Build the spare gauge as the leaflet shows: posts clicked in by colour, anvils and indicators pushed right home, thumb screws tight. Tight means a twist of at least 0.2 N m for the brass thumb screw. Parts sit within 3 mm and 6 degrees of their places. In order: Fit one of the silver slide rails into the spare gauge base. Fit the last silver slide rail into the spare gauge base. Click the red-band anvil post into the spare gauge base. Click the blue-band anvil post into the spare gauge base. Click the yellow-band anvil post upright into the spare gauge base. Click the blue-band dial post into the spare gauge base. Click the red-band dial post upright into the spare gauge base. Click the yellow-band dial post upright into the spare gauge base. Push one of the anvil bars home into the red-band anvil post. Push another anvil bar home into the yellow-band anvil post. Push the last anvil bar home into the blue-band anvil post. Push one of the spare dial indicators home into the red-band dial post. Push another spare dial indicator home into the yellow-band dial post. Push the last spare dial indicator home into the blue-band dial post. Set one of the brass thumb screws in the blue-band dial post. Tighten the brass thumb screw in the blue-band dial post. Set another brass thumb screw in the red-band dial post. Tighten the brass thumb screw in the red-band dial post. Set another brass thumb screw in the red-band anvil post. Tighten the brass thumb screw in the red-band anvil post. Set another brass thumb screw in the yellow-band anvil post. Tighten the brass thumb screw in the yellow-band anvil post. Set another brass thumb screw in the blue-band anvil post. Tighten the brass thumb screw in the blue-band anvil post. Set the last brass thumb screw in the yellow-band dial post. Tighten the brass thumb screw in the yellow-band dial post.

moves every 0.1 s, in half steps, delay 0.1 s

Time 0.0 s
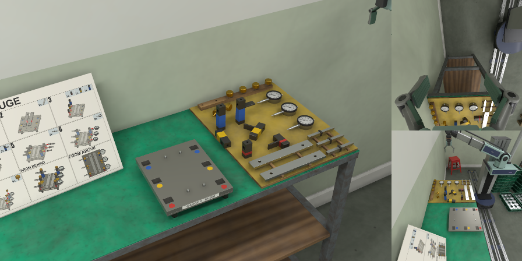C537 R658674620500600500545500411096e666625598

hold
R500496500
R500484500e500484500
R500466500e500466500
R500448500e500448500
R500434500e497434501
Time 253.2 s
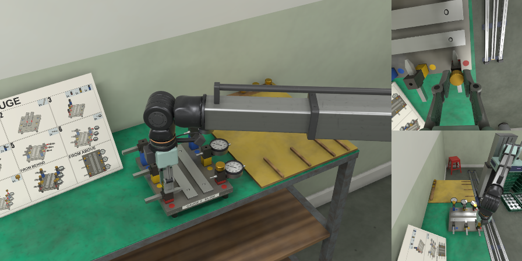C537 R474706467500600500524500403024e499649464

R500500500500652500500
R501500498500654500500
R501500498500654500500
R501500498500654500500
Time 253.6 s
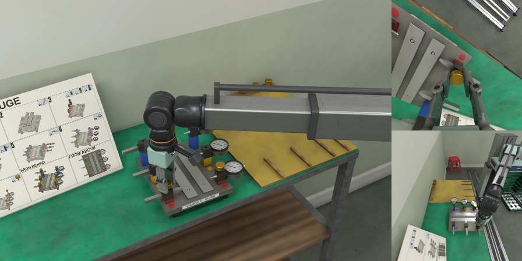C537 R474706467500600500444500417024e499649464

R500500500500654500500
R500500500500654500500
R500500500500646500500
R501500498500608500500
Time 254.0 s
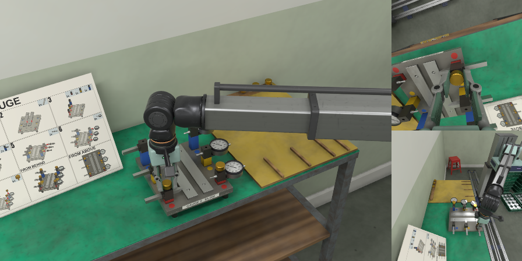C537 R474706467500600500401500487024e499649464

hold
R500500500500526500500
R500500500
hold
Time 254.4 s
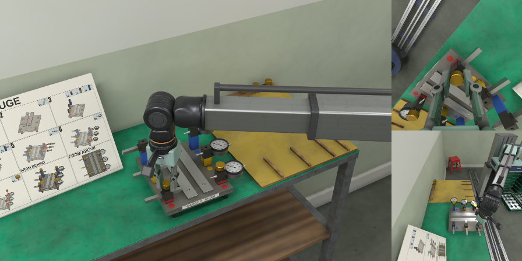C537 R474706467500600500405500532024e499649464

hold
R500500500500502500512
hold
hold
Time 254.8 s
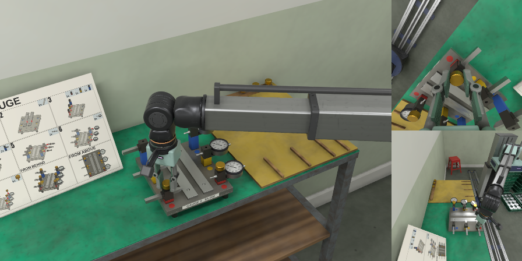C537 R474706467500600500406500533026e499649464

hold
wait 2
R500472500
R504442506500498500500
R515410531502494501500
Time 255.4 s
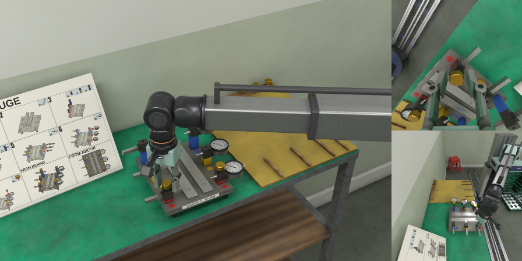C537 R474706467500600500406500534036e499649464

R529402566504488502504
R549420606504484502500
R562446636505480502500
R570474655505478502500
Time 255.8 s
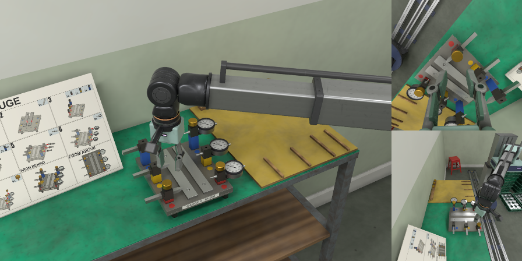C537 R478691475499600501404499529039e503636470

R571488662507476503500
R573496663508476501500
R573500663508476501500
R573500663508474501500
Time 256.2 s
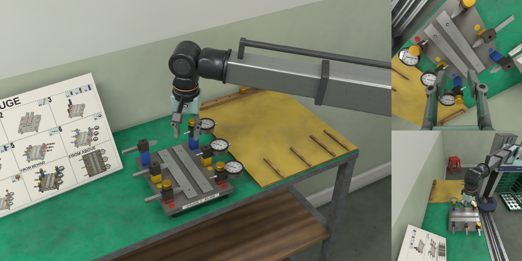C537 R489688500497600504401496517040e515633491

R574500665508472501500
R574500665511472500500
R575500664511472500500
R573500663511472500500
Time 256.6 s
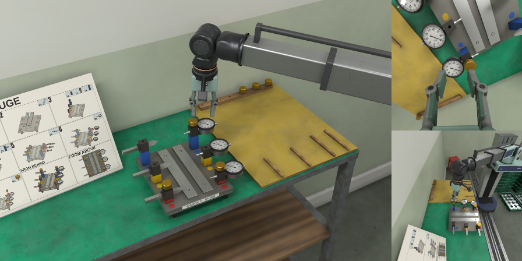C537 R501688526495600508400495502040e527633512

R573500663511472500500
R575500664511472500500
R575500664511472500500
R575500664509474500500
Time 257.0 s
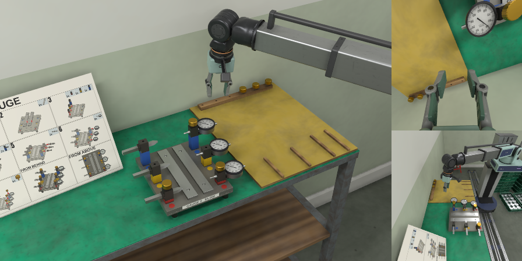C537 R513688552493599513401495486040e538634533

R573500663510474498500
R573504663510476498500
R572510660510476498500
R568534654509478500500
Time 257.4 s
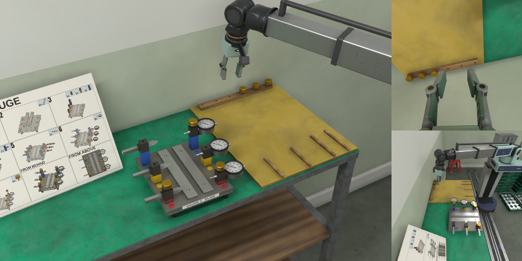C537 R525688578491598516404496471040e549634554

R562560640509478500500
R548590607509482500500
R532606569507484499500
R518600537505490498500
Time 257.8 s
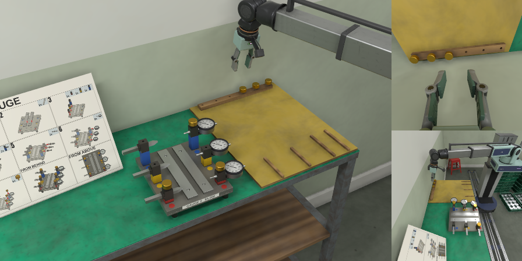C537 R535696601489598519409498459040e559641573

R509582515
R504554506503498499500
R502530501
R500512500
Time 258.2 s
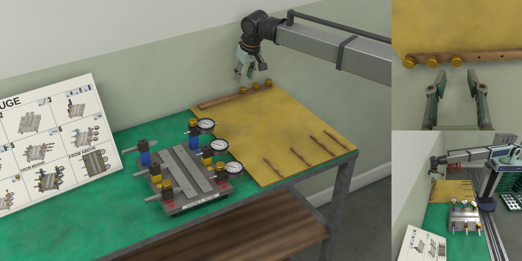C537 R537710606489597521411500455040e561654577

hold
hold
hold
R500520500500506500500
R500540500500512500500
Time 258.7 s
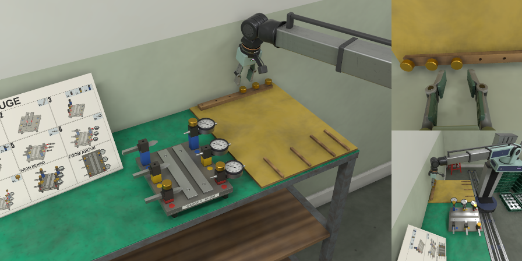C537 R537712606489597522411500455040e561656576

R498556499500516500500
R498558499500518500500
R498542499
hold
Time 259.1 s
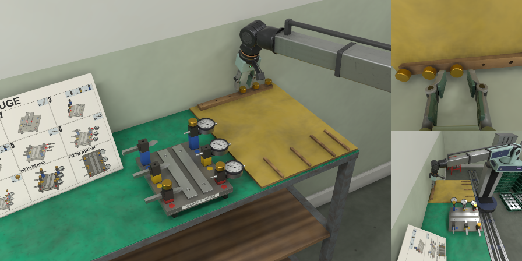C537 R537719606491597522408500462040e560662576

hold
R500500500500500500460
hold
hold
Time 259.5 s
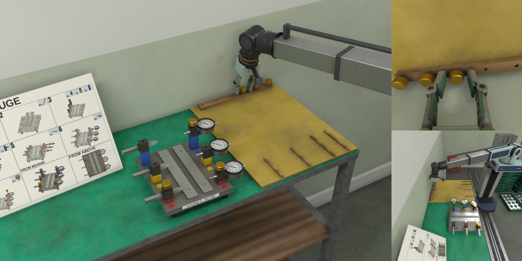C537 R537722606492597522407500465040e559665576

hold
hold
hold
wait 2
R500472500
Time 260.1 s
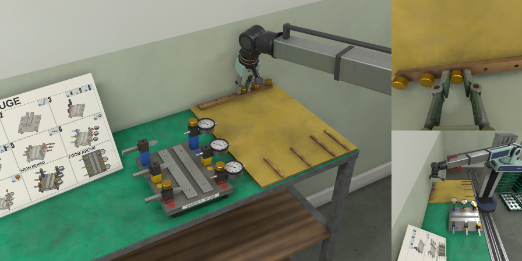C537 R537722606492597522407500464025e559665576

R500438500500496500500
R500394500499484497500
R500364496496470494500
R491344485495456491500
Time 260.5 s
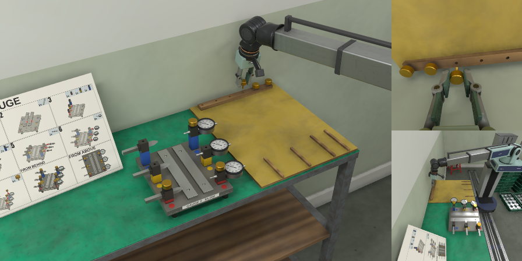C537 R537712606491597522408501460025e560658576

R480340467493448490500
R460358433493440490500
R440388400493436490500
R423430370493432492500
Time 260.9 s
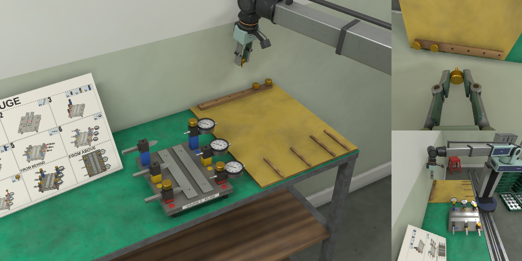C537 R533687600491598516423503436025e558635575

R414462356494430493500
R411486348494428495500
R408496344494426495500
R408500344493424497500
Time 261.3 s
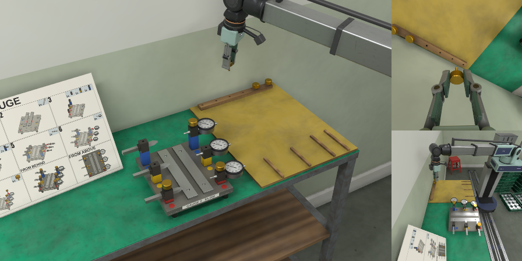C537 R520680577490599509454503411025e547627559

R406500343492422499500
R408500344491422500500
R408500344493422501500
R408500344492422503500
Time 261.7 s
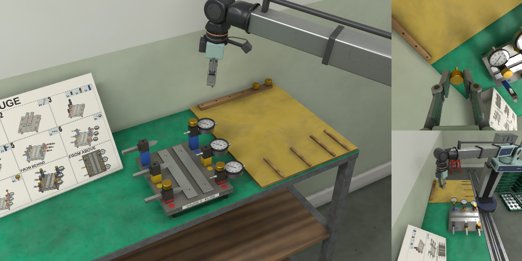C537 R505680552489599500495500400025e534627541

R407500346494424504500
R407498346493426506500
R407498346494428508500
R408500344494430508500
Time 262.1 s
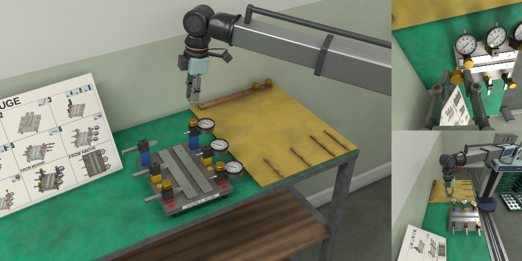C537 R490680527489599492537497407025e521627524

R408502344493432510500
R407510346495436511500
R411520352495440511500
R424544373496448509500
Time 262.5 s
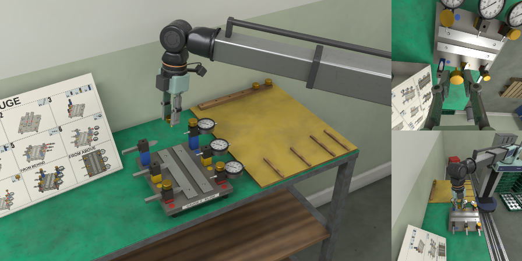C537 R475681502488598485569497427024e507628506

R442564401496458509500
R465574438497470507500
R482568468498482505500
R494548489
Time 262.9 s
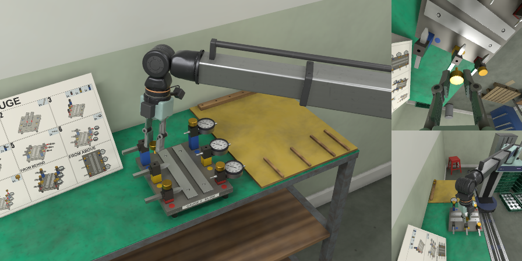C537 R466691487488597480584500445024e497636493

R497530497
hold
hold
hold
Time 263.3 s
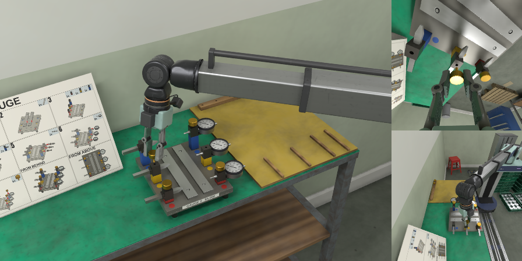C537 R465696486487597480585500447025e497641492

hold
R502508501
R502514501
R502520501
R502520501
R500518500
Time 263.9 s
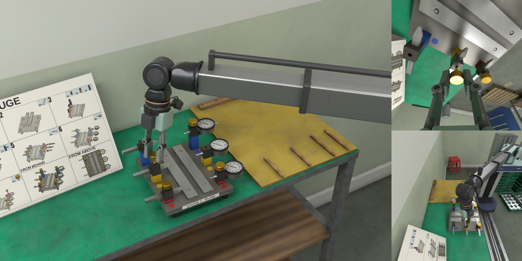C537 R465698486487597480585500447025e497643492

R500514500
R500508500
hold
hold
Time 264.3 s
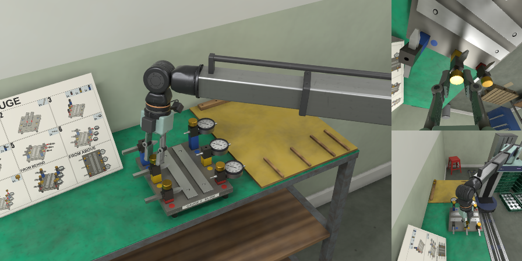C537 R465700486487597480585500447024e497645492

R501502498500548500500
R503502499501598498500
R503502499500638500500
R502502496500652500500
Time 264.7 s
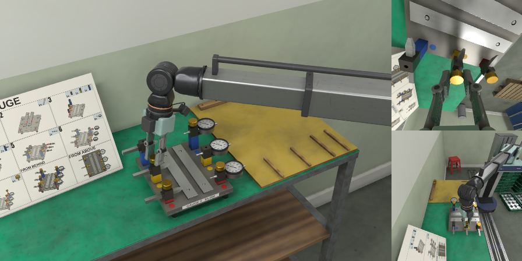C537 R466700486482597485566500425024e499645490

R502502496500654500500
R501502498500654500500
R501502498500654500500
R501502498500654500500
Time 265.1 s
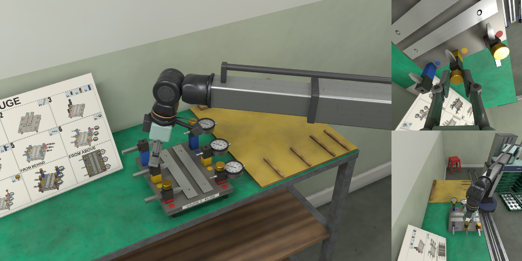C537 R466700486476597503488500401024e504645481

R499502497500656500500
R499502497500660500500
R499502497500662500500
R499502497500662500500
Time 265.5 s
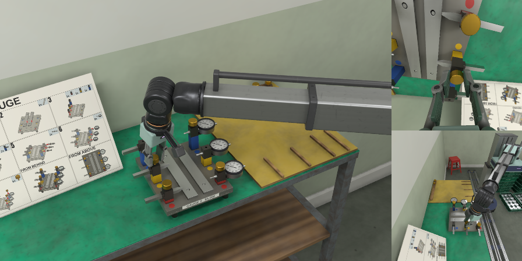C537 R465700486487597520417500445024e499645472

R498502499500662500500
R498502499500662500500
R498502499500662500500
R498502499500662500500
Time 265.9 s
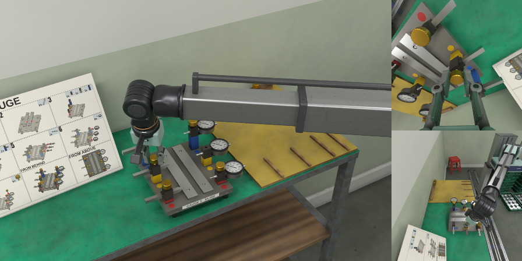C537 R465700486507597523405500530024e487645469

R500502500500662500500
R499502502500662500500
R500502500500628500500
R500502500500578500500
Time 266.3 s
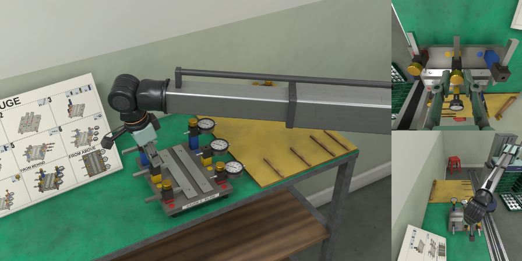C537 R465700486522597509463500593024e478645476

R500502500500534500500
hold
hold
hold
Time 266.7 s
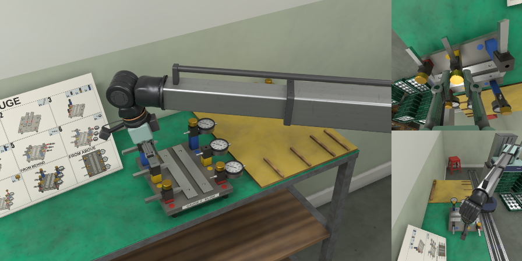C537 R465700486524597503486500599024e476645480

R501502498500486500510
R501502498500466500509
R501502498498426504500
R501502498497388507500
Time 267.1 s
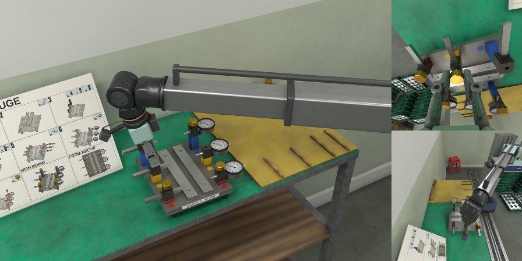C537 R465700486523597505477500597031e476645479

R503500499493360510500
R503498499491348509500
R503500499490344507500
R500500500489342504500
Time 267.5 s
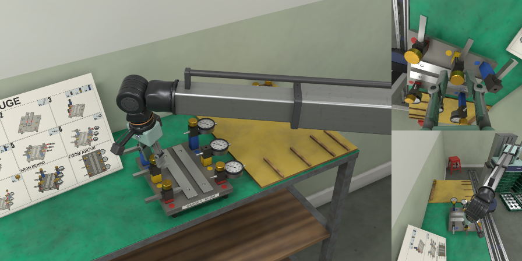C537 R465700486510598514417501556034e483645474

R500500500488342503500
R502500501488342501500
R501500503488342497500
R501500503489342495500
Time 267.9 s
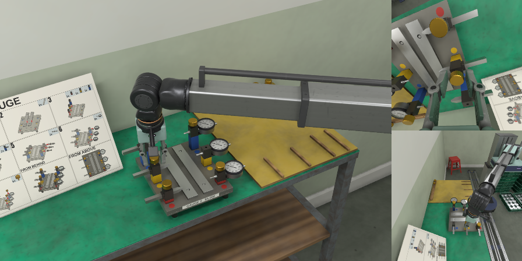C537 R465700485497599511404500472034e491644475

R499502502491342491500
R499502502492342490500
R500502500494342489500
R498500499496344489500
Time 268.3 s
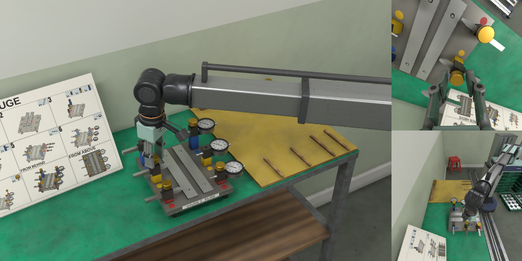C537 R465700486496600502459500409034e492644480

R500500500500344491500
R500500500500342496500
R500500500501342498500
R500500500500342500500
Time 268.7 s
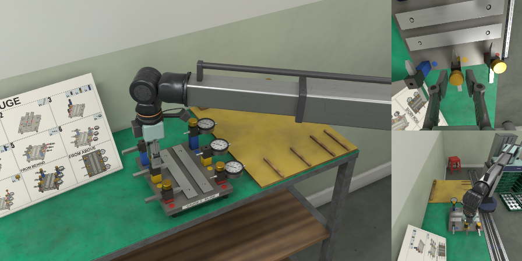C537 R465700486500600500543500410034e490644481

R500500500500342500500
R500500500500342500500
R500500500500342500500
R500500500500342500500
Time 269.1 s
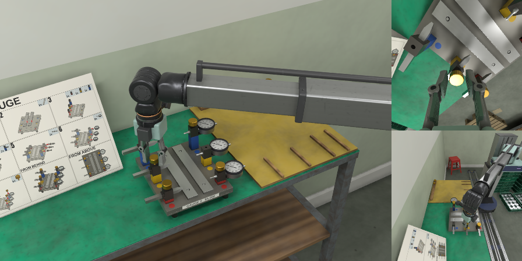C537 R465700486500600500597500475034e490644481

R500500500500342500500
R500500500500342500500
R500500500499342502500
R500500500499352502466
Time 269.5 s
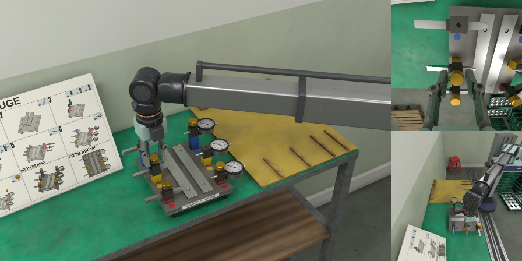C537 R465700486501600500581500558034e489644481

R500500500500404500500
R500500500500470500500
R500500500500550500500
R500500500500608500500
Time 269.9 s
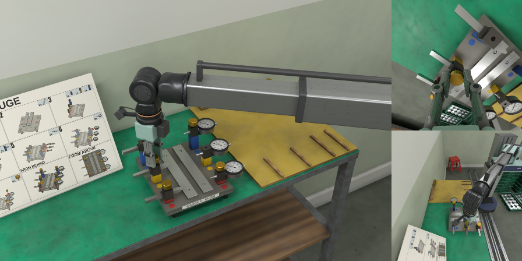C537 R465700486500600500545500590024e490644481

R500500500500642500500
R500500500500656500500
R500500500500660500500
R500500500500662500500
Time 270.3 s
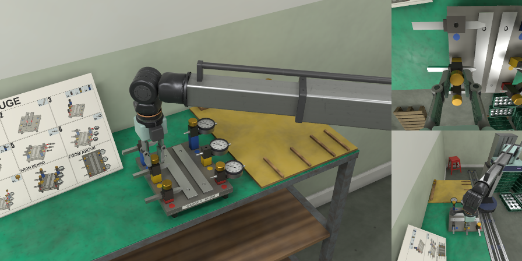C537 R465700486500600500593500536024e490644481

R500500500500662500500
R500500500500662500500
R500500500500662500500
R500500500500662500500
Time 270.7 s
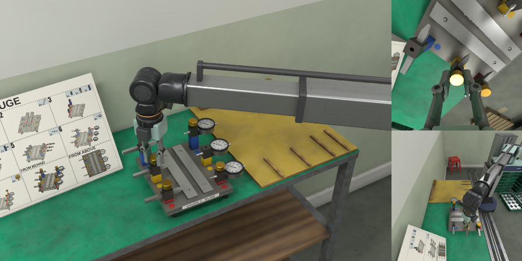C537 R465700486500600500586500449024e490644481

R502500501500662500500
R502500501500662500500
R502500501500662500500
R502500501500662500500
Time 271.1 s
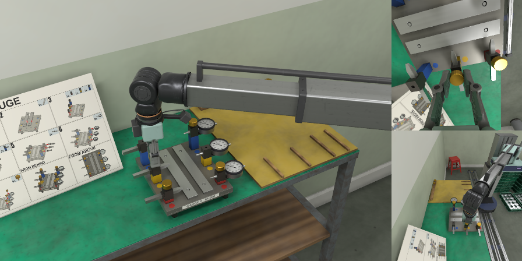C537 R465701486500600500515500401024e490644481

R501500498500662500500
R501500498500662500500
R501500498500662500500
R501500498500662500500
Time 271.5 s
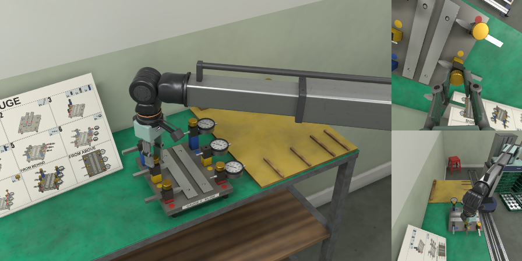C537 R465701486500600500432500427024e490644481

R501500498500662500500
R501500498500662500500
R501500498500662500500
R501500498500662500500
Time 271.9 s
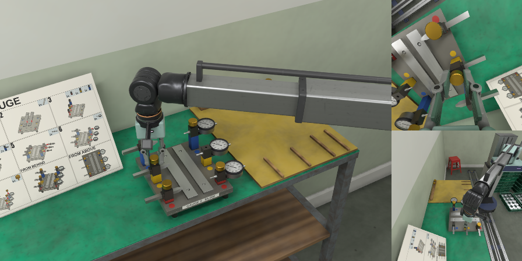C537 R465701486500600500400500507024e490644481

R501500498500662500500
R501500498500662500500
R501500498500662500500
R500500500500654500500
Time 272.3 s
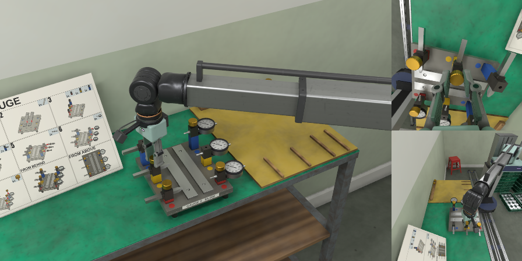C537 R465701486500600500443500582024e490644481

R500500500500612500500
R500500500500564500500
hold
R500500500500508500500
